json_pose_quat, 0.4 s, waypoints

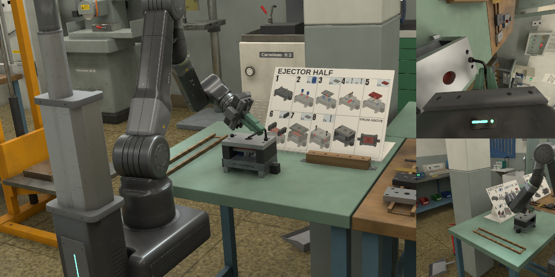R 440 -147 148, -19 -85 -49, -5 -49 87, 6. Base. Camera -932 -913 652, 78 54 -31, 55 -83 -8
{"arm": {"position": [0.440, -0.147, 0.148], "rotation": [0.502, 0.859, -0.070, -0.071], "gripper": 0.006}, "base": [0.000, 0.000, 0.000]}

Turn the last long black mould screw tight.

{"arm": {"position": [0.441, -0.145, 0.145], "rotation": [0.495, 0.857, -0.105, -0.095], "gripper": 0.000}}
